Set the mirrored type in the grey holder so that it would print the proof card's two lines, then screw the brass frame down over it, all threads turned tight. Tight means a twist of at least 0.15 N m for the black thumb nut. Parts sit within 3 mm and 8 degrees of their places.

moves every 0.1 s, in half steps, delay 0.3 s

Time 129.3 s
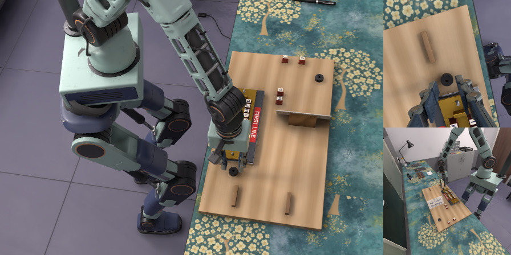C557 R493804410500600500402500520034e455661443

R500508500
R498518498
R498524498
R500524500
R502516500
R500508500500500500482
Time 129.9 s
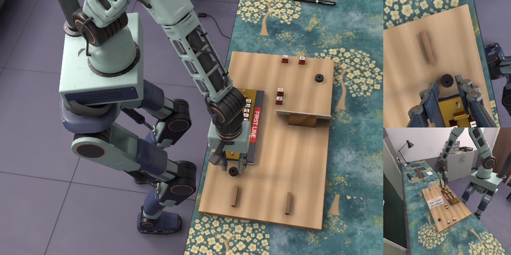C557 R493806410500600500402500520034e456662442

R500502500
hold
hold
hold
hold
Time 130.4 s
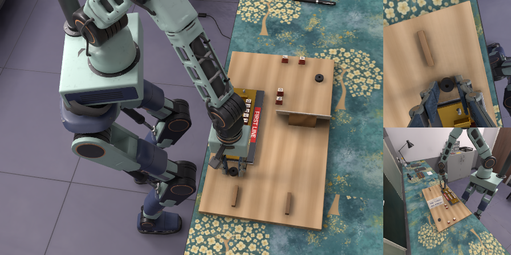C557 R493809410500600500402500520028e458664440

R500498500
R500488500
R500474502
R500458508
R500452520
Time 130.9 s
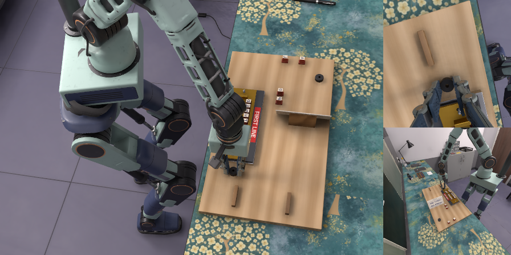C557 R493809410500600500402500520024e458664440

R500464540
R500482556502498500500
R500496546e502490530
R500502528500498500500e506496518
R502506514
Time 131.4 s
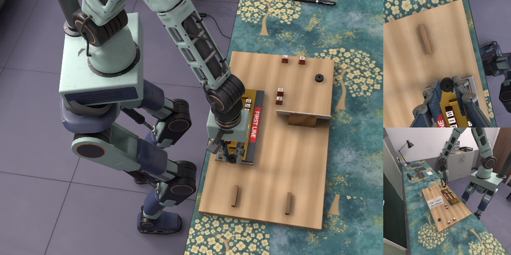C557 R493799416500600500402500520024e453658447

R500506504
R500504500
hold
hold
hold
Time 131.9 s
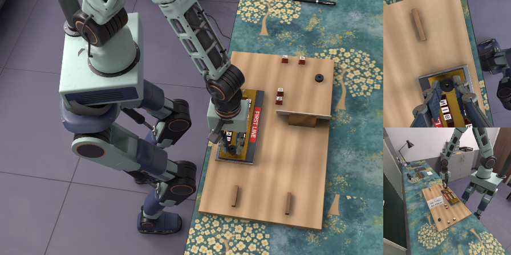C557 R493800422500600500402500519024e453657451

R500506498
R498510498
R498512498
R500510500
R500510500
R500508500
R500506500
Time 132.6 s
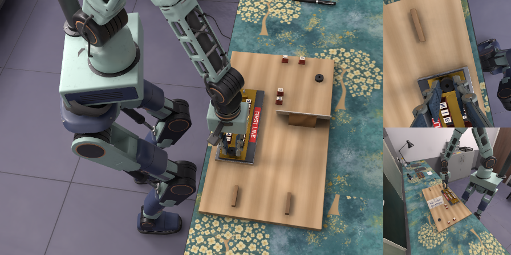C557 R492802422500600500402500519024e454658450

R500504500500500500510
R500504500500500500507
hold
hold
hold
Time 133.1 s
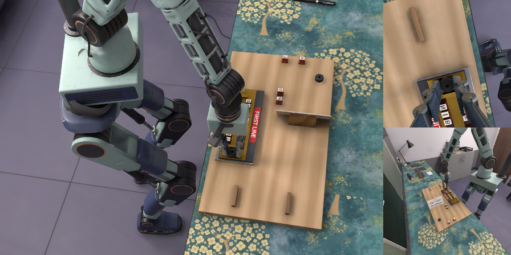C557 R493803422500600500402500519024e455658449

R500492500
R500486500500498500500
R500486500500484500500
R500490500500472502500
R500494500500480500500
R500498500500492500500
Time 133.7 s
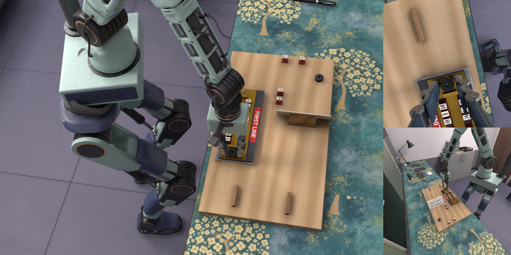C557 R493802422500600500402500518031e454658450

hold
hold
R500502500500462500484
R500504502500424500500
R500504500500408500500
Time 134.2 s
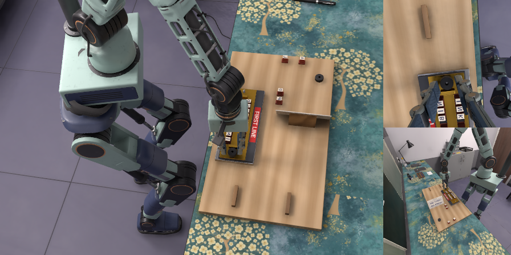C557 R493801422500600500400500504031e453657449

R500502500500406500500
R500500500500408500500
R498500500500408500500e464508456
R498500500500408500500e452516440
R498500496500422500500e454518440
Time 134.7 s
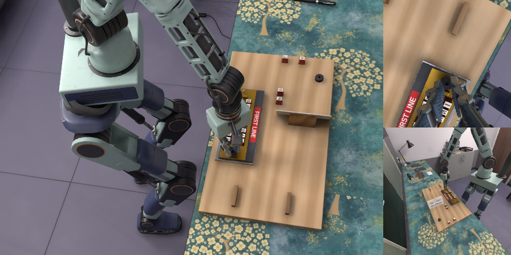C557 R493801422500600500417500445015e450658444

R502506498500496500500
R502512500500576498500
R502510502500612498500
R502510502500620500500
R502510500502622500500
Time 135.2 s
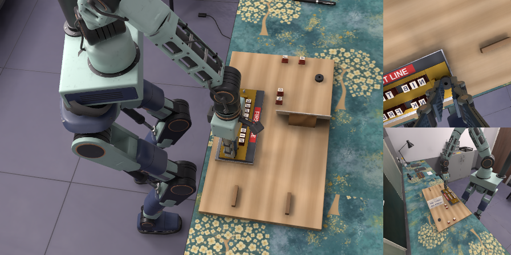C557 R492802422500600500463500407015e442661433

R502510500500624500500
R502510500500622500500
R502510498500624500500
R502510498502622500500
R502510498500620500500
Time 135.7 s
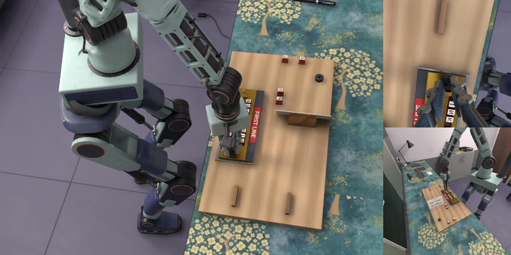C557 R492802422500600500401500488015e448659441

R502510498500624502500
R500510498500624502500
R500510498502622500500
R498510498502622500500
R498510498502624500500
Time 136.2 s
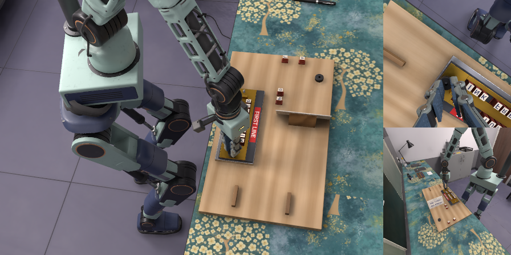C557 R493802422500600500446500584015e454658449

R498510500500624502500
R498510500500624502500
R498510502502622502500
R498510502502622500500
R498510504502622500500
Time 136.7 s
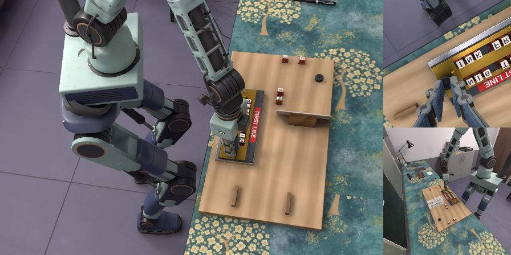C557 R493802422501600500551500586015e460658457

R498510504502624500500
R500510504502622500500
R500510504502622500500
R500512506502620500500
R502512506502624500500
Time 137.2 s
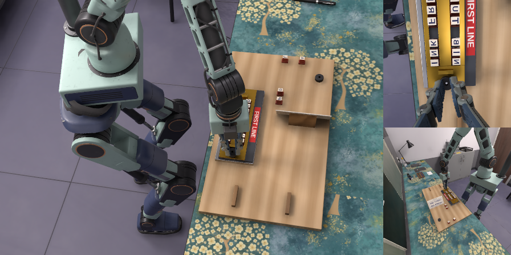C557 R493802421500600500600500492015e467661466

R502512506502622500500e536528542
R502512506502622500500
R504512506500622500500
R504512506502622500500
R504510506502622500500
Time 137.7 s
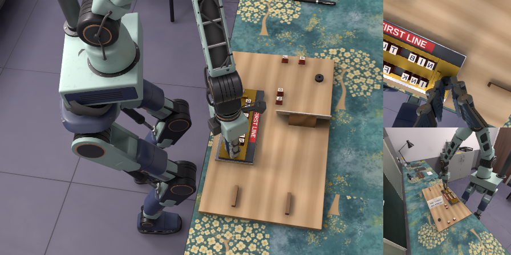C557 R492802421500600500537500407015e474665475

R504506504502622500500
R504500504502604500500
R504498504502522500500
R502498500500436500500
R502498498500390498500
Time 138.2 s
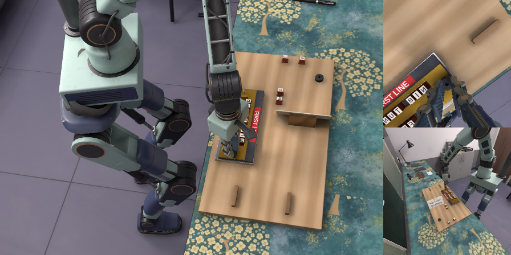C557 R492802421500600499432499426015e481673485

R500498498498380498500
R500500500498382498500
R500500500498380500500
R500500498500380500500
R500498500500382500500
